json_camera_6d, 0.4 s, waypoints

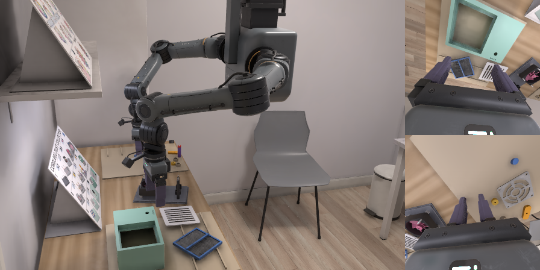R -294 75 1809, -2 93 36, 8 -36 93, 28. L -148 186 1205, -3 93 36, -41 -34 85, 94. Base. Camera 1653, 2 -93 -36
{"right": {"position": [-0.294, 0.075, 1.809], "rotation": [-0.996, -0.051, 0.067, 0.081, -0.360, 0.930], "gripper": 0.028}, "left": {"position": [-0.148, 0.186, 1.205], "rotation": [-0.913, 0.124, -0.389, -0.407, -0.343, 0.847], "gripper": 0.094}, "base": [0.000, 0.000, 0.000]}

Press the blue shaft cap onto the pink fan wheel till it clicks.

{"right": {"position": [-0.336, 0.045, 1.920], "rotation": [-0.996, -0.052, 0.068, 0.082, -0.361, 0.929], "gripper": 0.028}, "left": {"position": [-0.148, 0.186, 1.205], "rotation": [-0.913, 0.124, -0.388, -0.407, -0.342, 0.847], "gripper": 0.094}, "base": [0.000, 0.000, 0.000]}
